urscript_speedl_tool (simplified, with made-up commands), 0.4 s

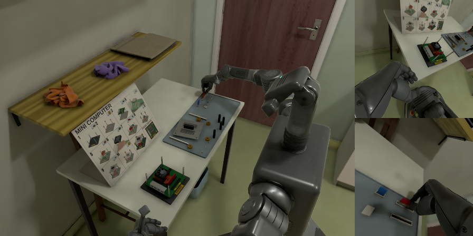R 170 940 1396, -13 99 9, -83 -16 54, 0, tips 14 41 124, 16 53 126, 7 43 68, -9 40 61, -21 40 55. L -59 895 489, 69 63 37, 68 -37 -63, 20, tips 15 -29 124, 21 -64 125, 4 -64 125, -12 -65 122, -27 -67 109. Base. Camera 990, 0 64 77, 100 0 0

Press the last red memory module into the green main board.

right: speedl(in_tool([0.002, 0.004, -0.025, 0.00, 0.00, 0.00]), a=5)
right: rq_move(255)
right: set_thumb([0.000, 0.000, 0.000])
right: set_index([0.001, -0.003, -0.002])
right: set_middle([0.000, 0.000, -0.008])
right: set_ring([0.000, 0.002, -0.008])
right: set_little([-0.001, 0.001, -0.006])
left: speedl(in_tool([0.000, 0.000, 0.000, 0.00, 0.00, 0.00]), a=5)
left: rq_move(203)
left: set_thumb([0.000, 0.000, 0.000])
left: set_index([0.000, 0.000, 0.000])
left: set_middle([0.000, 0.000, 0.000])
left: set_ring([0.000, 0.000, 0.000])
left: set_little([0.000, 0.000, 0.000])
set_base([0.000, 0.000, 0.000])
